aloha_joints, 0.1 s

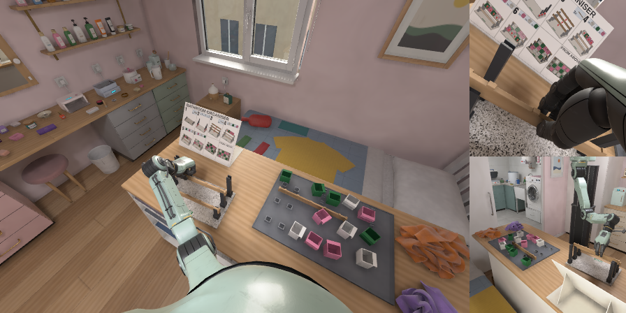R joints -54 30 79 -36 -88 57, 553 457 154, 7 -2 -100, 99 -15 7, 2, tips 19 46 148, 31 66 150, 7 68 149, -14 52 67. Torso joints 773. Base. Camera 105 29 904, 64 24 -73, 35 -94 0
[-0.944, 0.516, 1.377, -0.628, -1.534, 1.001, 0.02, 0.019, 0.046, 0.148, 0.031, 0.066, 0.150, 0.007, 0.068, 0.149, -0.014, 0.052, 0.067, 0.773, 0.000, 0.000, 0.000]

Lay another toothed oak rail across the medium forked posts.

[-0.944, 0.514, 1.364, -0.628, -1.523, 1.009, 0.00, 0.021, 0.066, 0.141, 0.028, 0.055, 0.145, 0.007, 0.059, 0.144, -0.014, 0.052, 0.067, 0.773, 0.000, 0.000, 0.000]
